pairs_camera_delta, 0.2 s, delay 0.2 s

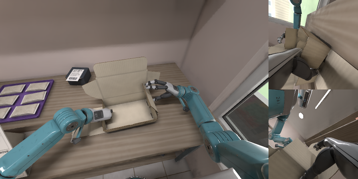R 84 21 558, -94 27 20, -33 -62 -71, 96, tips 15 -14 122, 21 105 124, 4 106 125. L -151 135 596, -11 17 98, -97 20 -15, 0, tips 15 -37 124, 21 -48 125, 4 -49 124. Base. Head -11 48. Camera 556, 0 -67 -74

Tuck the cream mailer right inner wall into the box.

R: position x=+3 y=+6 z=+10 rotation rx=-0.5 ry=-4.0 rz=+2.5 grip=-26 thumb thumb_x=+1 thumb_y=+19 thumb_z=+2 index index_x=+0 index_y=-17 index_z=+1 middle middle_x=+0 middle_y=-19 middle_z=+0 | L: position x=-1 y=+2 z=+3 rotation rx=-0.4 ry=+0.0 rz=+0.1 thumb thumb_x=+8 thumb_y=-37 thumb_z=-20 index index_x=-3 index_y=+24 index_z=-14 middle middle_x=+1 middle_y=+7 middle_z=-3 | base forward=+0 left=+0 turn_left=+0.0 | head pan=+0.1 tilt=+0.0
